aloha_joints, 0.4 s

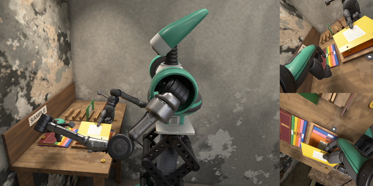R joints 3 12 -23 125 31 -90 138, 391 2 944, 30 89 -34, 3 -36 -93, 0, tips 15 43 124, 24 54 125, 6 55 125, -10 43 55, -22 42 51. L joints 42 27 -24 72 84 -81 -68, 544 136 949, 5 -26 -96, -15 95 -26, 17, tips 17 -25 106, 17 -70 108, 6 -43 75, -10 -40 66, -21 -39 60. Torso joints 334. Base. Camera 144 908 1500, 2 -94 -35, -100 -4 6
[0.728, 0.464, -0.417, 1.261, 1.467, -1.412, -1.181, 0.18, 0.017, -0.025, 0.106, 0.017, -0.070, 0.108, 0.006, -0.043, 0.075, -0.010, -0.040, 0.066, -0.021, -0.039, 0.060, 0.046, 0.215, -0.394, 2.181, 0.535, -1.570, 2.401, 0.00, 0.015, 0.043, 0.124, 0.024, 0.054, 0.125, 0.006, 0.055, 0.125, -0.010, 0.043, 0.055, -0.022, 0.042, 0.051, 0.334, 0.000, 0.000, 0.000]

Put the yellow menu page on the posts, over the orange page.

[0.728, 0.465, -0.417, 1.262, 1.466, -1.412, -1.180, 0.18, 0.017, -0.024, 0.106, 0.017, -0.070, 0.108, 0.006, -0.043, 0.075, -0.010, -0.041, 0.066, -0.021, -0.039, 0.060, 0.064, 0.223, -0.418, 2.148, 0.545, -1.576, 2.468, 0.00, 0.017, 0.070, 0.111, 0.020, 0.039, 0.118, 0.005, 0.041, 0.118, -0.010, 0.043, 0.055, -0.022, 0.042, 0.051, 0.333, 0.000, 0.000, 0.000]
